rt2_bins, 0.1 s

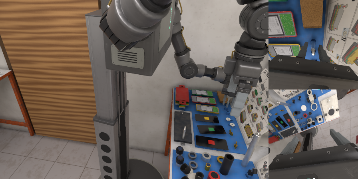R 380 -240 481, 0 0 -100, 0 -100 0, 110. L 505 418 49, 0 0 -100, 99 -11 0, 36. Base. Camera 267 -738 775, -28 80 -53, 94 34 1

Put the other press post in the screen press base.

0 128 128 128 128 128 128 0 128 128 128 128 128 128 255 128 128 128
